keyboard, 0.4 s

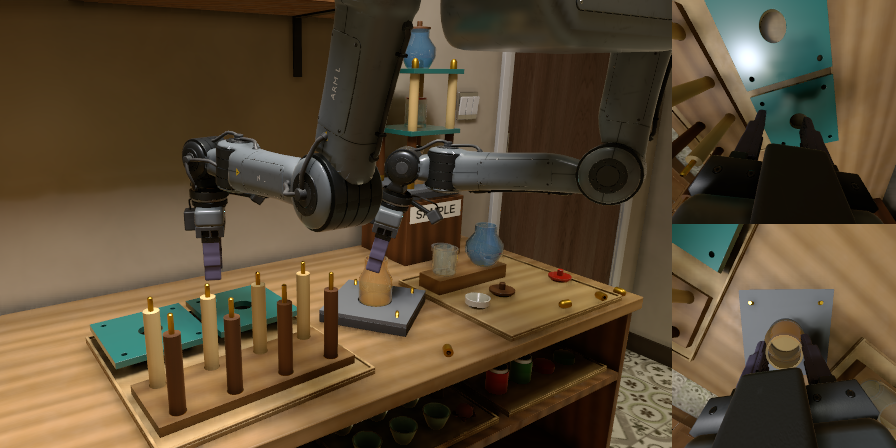R 85 376 1061, -25 97 5, 18 0 98, 47. L -226 354 956, 0 100 0, -16 0 99, 50. Base. Camera 1292, 0 27 96, 100 -1 0

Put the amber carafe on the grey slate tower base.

R> f8 x10
